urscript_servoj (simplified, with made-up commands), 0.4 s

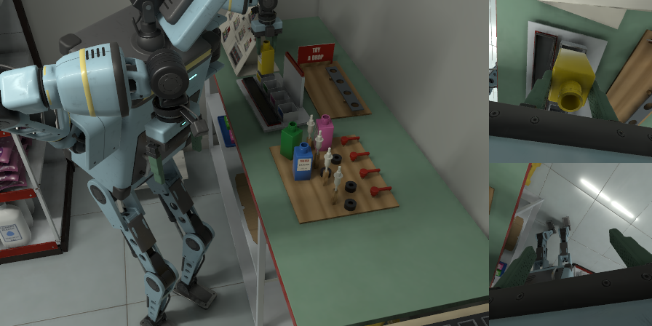R joints 1 137 46 113 -42 88 -131, 356 -244 429, 0 0 -100, 0 -100 0, 110. L joints 103 146 -93 109 92 -82 104, 7 673 162, 0 0 -100, 62 78 0, 51. Torso joints 468. Base. Camera 888 -787 1091, -42 62 -67, 83 56 0
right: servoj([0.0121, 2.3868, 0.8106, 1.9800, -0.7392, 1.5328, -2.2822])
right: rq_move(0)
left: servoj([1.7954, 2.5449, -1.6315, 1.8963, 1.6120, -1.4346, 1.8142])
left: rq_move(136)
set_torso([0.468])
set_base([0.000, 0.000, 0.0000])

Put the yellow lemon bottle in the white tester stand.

left: servoj([1.8148, 2.5237, -1.7190, 1.8793, 1.5690, -1.3769, 1.8196])
left: rq_move(159)
